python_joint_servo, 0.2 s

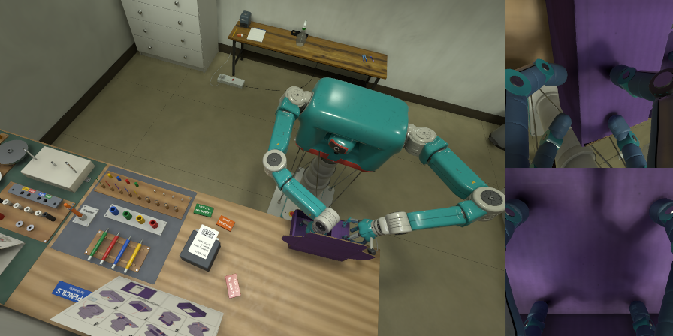R joints 81 14 -65 65 75 -91 11, 507 0 14, 0 0 -100, 60 80 0, 116, tips 0 -65 123, 65 0 123, 0 65 123, -65 0 123. L joints 90 62 -89 110 -75 50 23, 455 134 79, 7 -44 -90, 78 -53 32, 49, tips 0 31 123, 32 0 124, 0 -31 123, -34 0 123. Torso joints 362. Base. Camera 920 -202 1077, -51 -12 -85, -36 93 8
right.servo_j([1.408, 0.247, -1.139, 1.139, 1.305, -1.592, 0.196])
right.gripper.move(0.116)
right.move_thumb(0.000, -0.065, 0.123)
right.move_index(0.065, 0.000, 0.123)
right.move_middle(0.000, 0.065, 0.123)
right.move_ring(-0.065, 0.000, 0.123)
left.servo_j([1.579, 1.083, -1.548, 1.916, -1.316, 0.866, 0.402])
left.gripper.move(0.049)
left.move_thumb(0.000, 0.031, 0.123)
left.move_index(0.032, 0.000, 0.124)
left.move_middle(0.000, -0.031, 0.123)
left.move_ring(-0.034, 0.000, 0.123)
torso.move(0.362)
base.move(0.000, 0.000, 0.000)

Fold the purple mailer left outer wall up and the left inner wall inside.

right.servo_j([1.385, 0.236, -1.156, 1.121, 1.293, -1.566, 0.185])
right.gripper.move(0.101)
right.move_thumb(0.000, -0.060, 0.123)
right.move_index(0.061, 0.000, 0.125)
right.move_middle(0.000, 0.063, 0.123)
right.move_ring(-0.055, 0.000, 0.125)
left.servo_j([1.658, 0.970, -1.608, 1.856, -1.365, 0.997, 0.500])
left.gripper.move(0.050)
left.move_index(0.031, 0.000, 0.123)
left.move_middle(0.000, -0.032, 0.123)
left.move_ring(-0.032, 0.000, 0.123)
torso.move(0.361)
